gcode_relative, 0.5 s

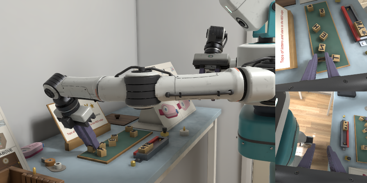R 260 -48 179, 4 50 -87, 100 -8 0, 40. L 602 194 41, -9 -51 -86, -98 18 0, 25. Base. Camera 65 996 391, 40 -90 -18, -91 -40 -3

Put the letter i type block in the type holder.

T2 G91 G1 X-56.7 Y-32.9 Z42.2 A-0.4 B0.1 C2.0 S0.0
